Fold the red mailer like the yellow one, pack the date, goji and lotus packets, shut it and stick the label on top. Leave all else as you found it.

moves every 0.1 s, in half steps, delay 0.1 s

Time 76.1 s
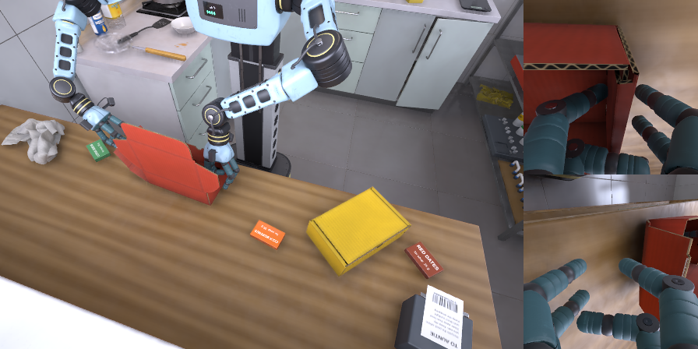C551 R384670423566571474566429474031t518469631i519516631m481479598r481469631e356588500 L467675385494595468594495466024t518531631i519490631m481520581r481531631e536583400

Rm500500494
Rm500500494
Rm500500494
R507498497m500500494
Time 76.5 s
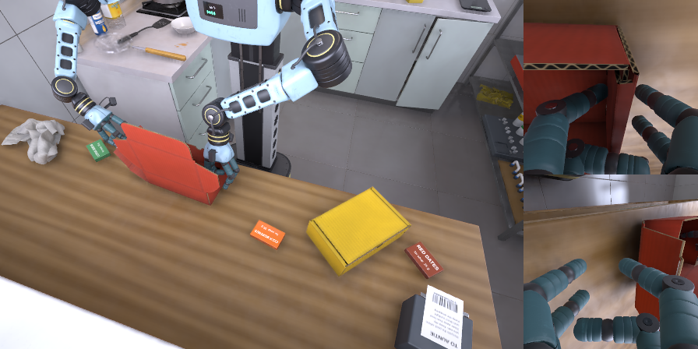C551 R384670423566571474566429474031t518469631i519516631m481478591r481469631e356588500 L467675385494595468594495466024t518531631i519490631m481520581r481531631e536583400

R523496488499502497500m500500494
R545494476498502492500
R563486465495500485500
R571476459492500481500
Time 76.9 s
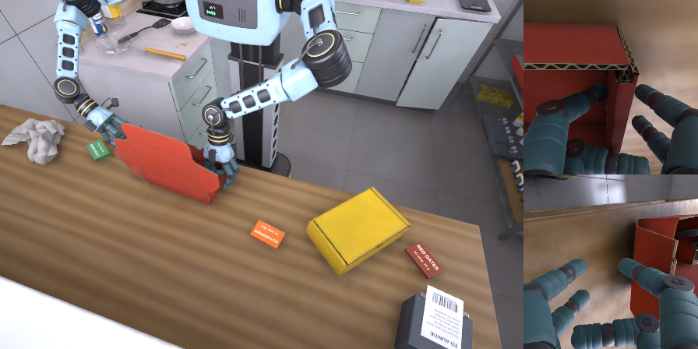C551 R390669420568568473563427475031t518469631i519516631m481479585r481469631e357589498 L467675385494595468594495466024t518531631i519490631m481520581r481531631e536583400

R574464454492500481500
R578458451493500484500
R582462449494500487500
R584472450496500491500e515524467
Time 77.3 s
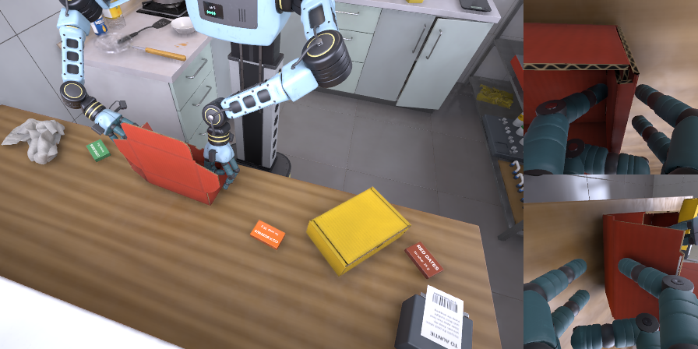C551 R402663412574560470556420478030t518469631i519515631m481479585r481469631e358591494 L467675385494595468594495466024t518531631i519490631m481520581r481531631e536583400

R578488456498500496500i500501500
R573500464501500505500i500502500
R562510474506502529500i500503500
R555516482508502556500i500504501
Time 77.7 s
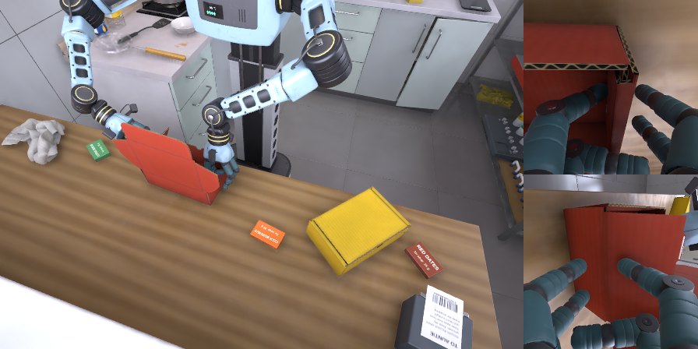C551 R413662406573562471558421478030t518469631i519515630m481479585r481469631e360593488 L467675385494595468594495466024t518531631i519490631m481520581r481531631e536583400

R547520488512504582500e519398414
R539522493512508600500i500504502e544380384
R528526496509512606500i500502502e561400378
R517528494506516604500i500499502e578442386 Le502508501
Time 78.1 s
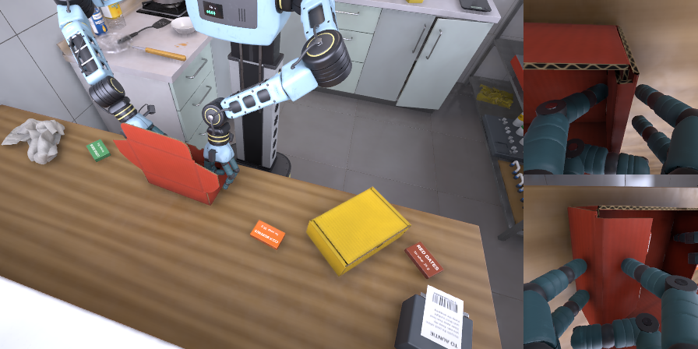C551 R420666405535590476586459471034t518469631i519519632m481479585r481469631e365577473 L467675385494595468594495466024t518531631i519491631m481520581r481531631e536583400

R507530492497516587500i500495501
R502528492492514568500i500491499
R496524495490510543500i500489497
R488518500492506525500i500491496
